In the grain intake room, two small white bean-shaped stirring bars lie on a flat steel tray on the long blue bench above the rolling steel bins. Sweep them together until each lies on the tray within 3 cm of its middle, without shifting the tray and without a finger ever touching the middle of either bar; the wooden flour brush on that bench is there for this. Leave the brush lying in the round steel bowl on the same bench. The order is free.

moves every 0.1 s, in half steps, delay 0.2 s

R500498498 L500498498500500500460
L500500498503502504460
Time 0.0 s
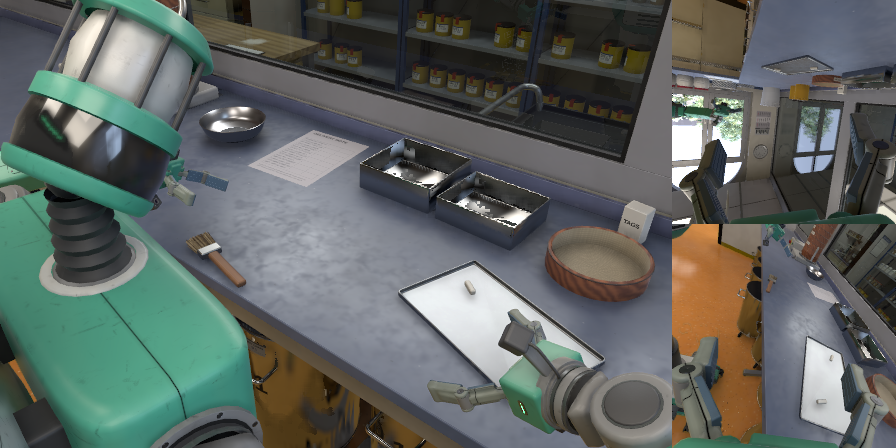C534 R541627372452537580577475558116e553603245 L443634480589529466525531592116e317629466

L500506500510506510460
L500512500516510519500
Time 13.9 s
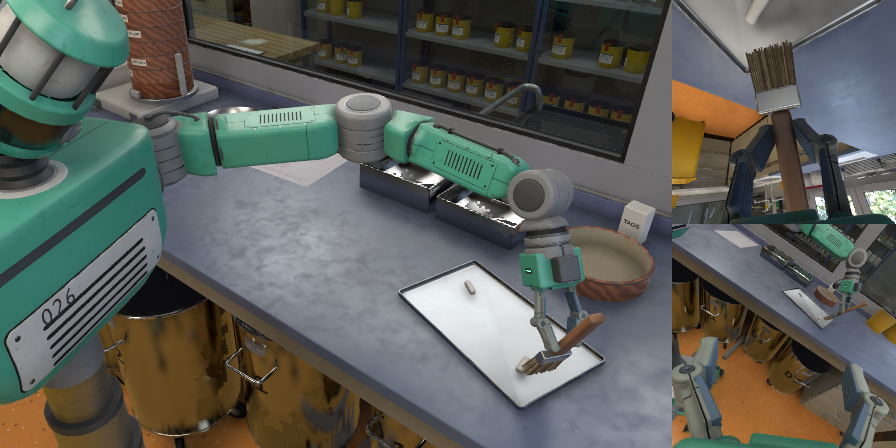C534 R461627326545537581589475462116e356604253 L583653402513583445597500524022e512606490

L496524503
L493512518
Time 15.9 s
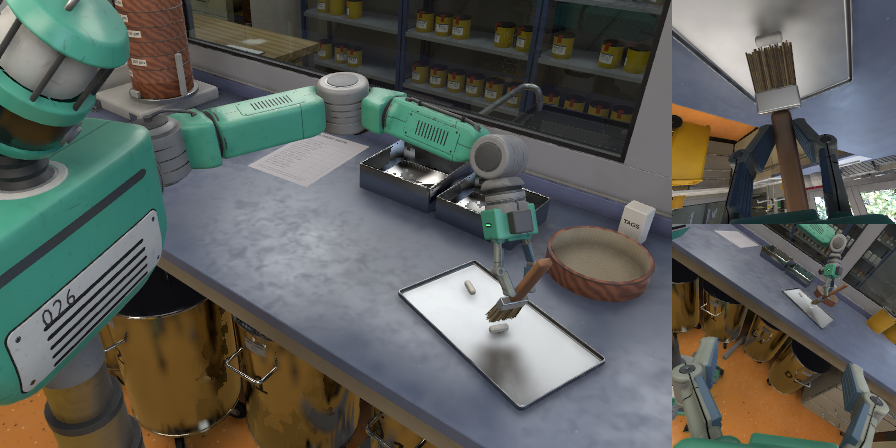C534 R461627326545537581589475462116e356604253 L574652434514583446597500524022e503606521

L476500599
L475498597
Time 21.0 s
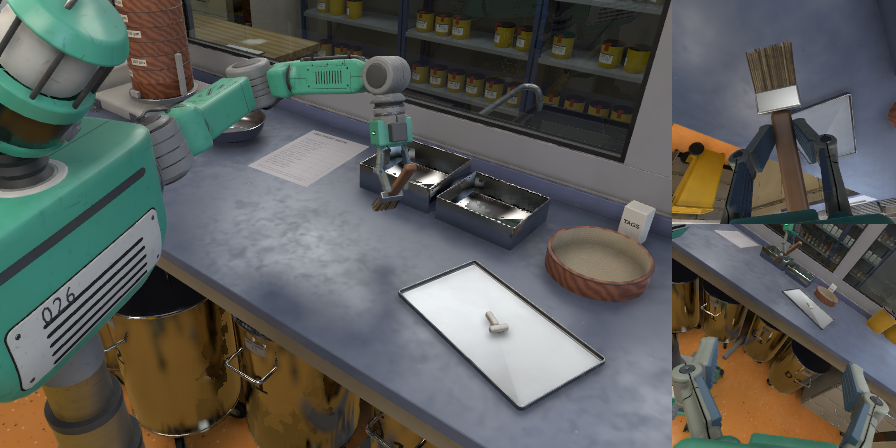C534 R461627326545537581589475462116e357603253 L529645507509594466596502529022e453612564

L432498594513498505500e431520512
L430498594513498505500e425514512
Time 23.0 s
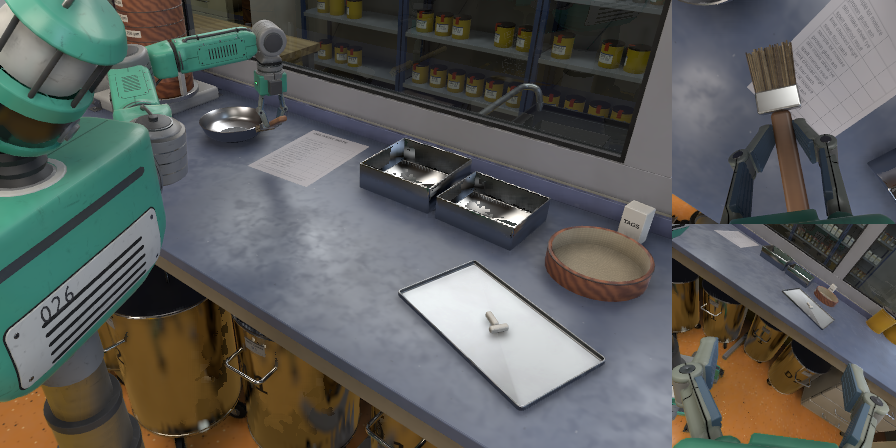C534 R460627327545537581589475462116e357603253 L457652608497600505592501540022e386603562

L433510592513496503500e498502498
L433510590513498503500e505504503
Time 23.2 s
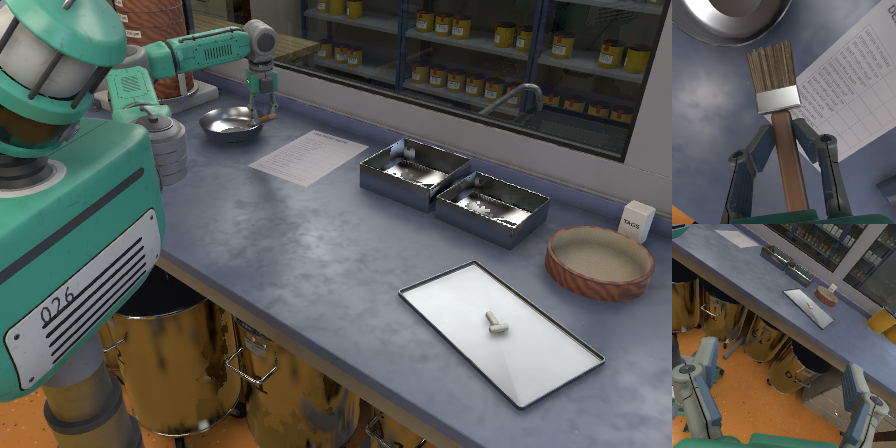C534 R460627327545537581589475462116e357603253 L450653617495600508591502540022e385604562

L433512590513498503500e509506504
L435510589513498503500e516506507
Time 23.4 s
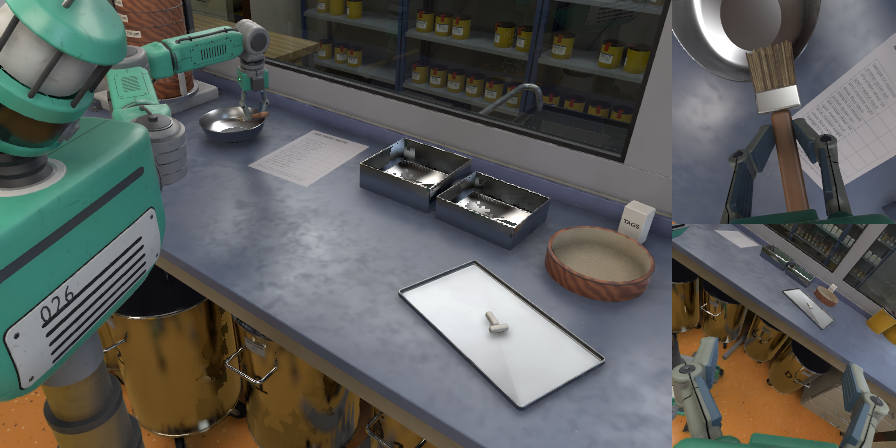C534 R460627327545537581589475462116e357603253 L442655627493599512591501542022e385604562

L442510582511498504500e522510510
L456508562509498504500
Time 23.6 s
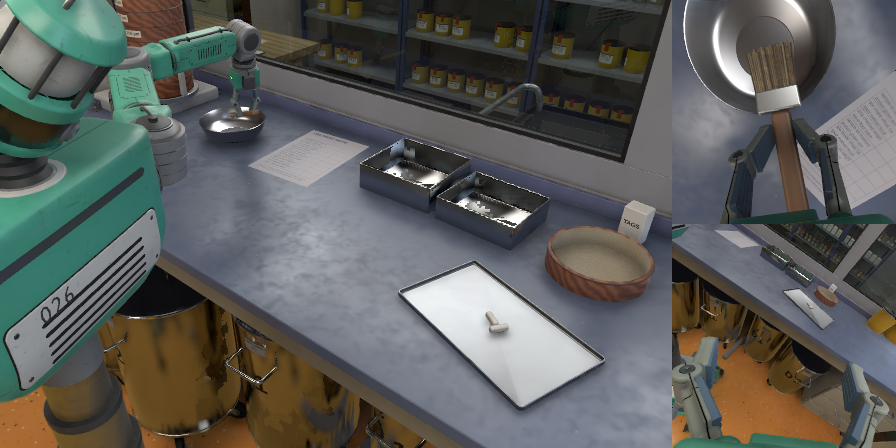C534 R460627327545537581589475462116e357603253 L435656637492598516591500542022e386605562

L473504538507498503500
L491498514
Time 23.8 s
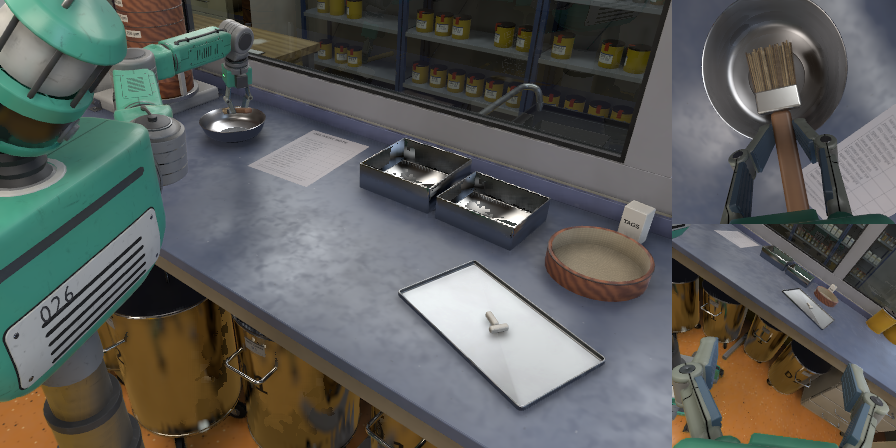C534 R460627327545537581589475462116e357603253 L429658646491598519590500543022e389606563

L498496500
hold
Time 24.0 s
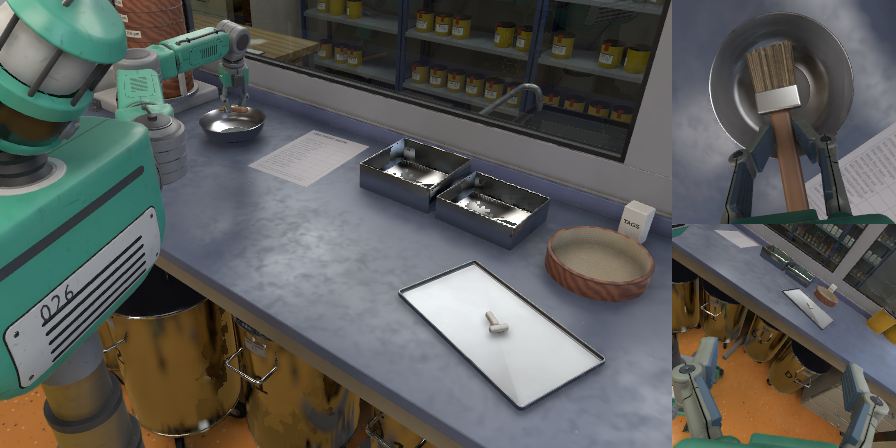C534 R460627327545537581589475462116e357603253 L427658649490597520590500543022e390606564

hold
hold
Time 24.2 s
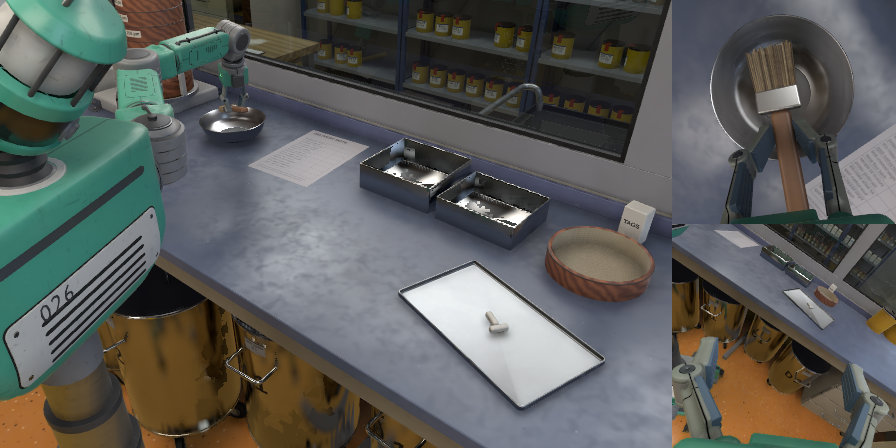C534 R460627327545537581589475462116e357603253 L427658649490597521590500543022e390606564

L502496498
L504496497
hold
L501496496
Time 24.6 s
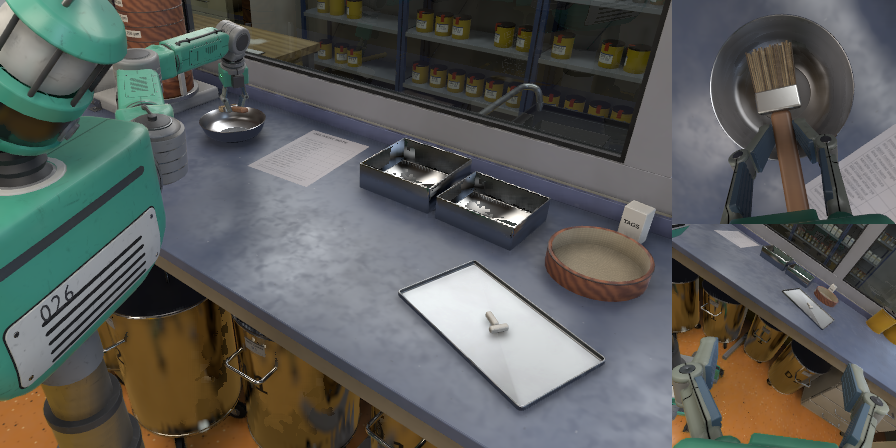C534 R460627327545537581589475462116e357603253 L427658649490597521590500543022e390606564

hold
L500496498
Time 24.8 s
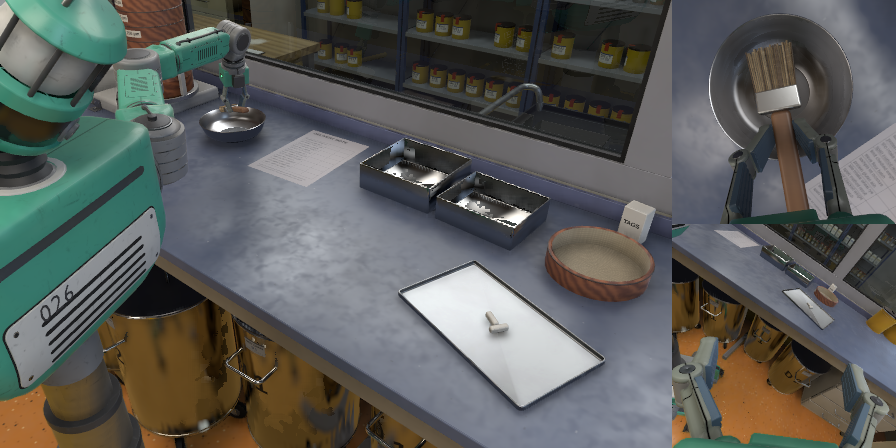C534 R460627327545537581589475462116e357603253 L427658649490597521590500544022e391606564

L500500498
L500520498
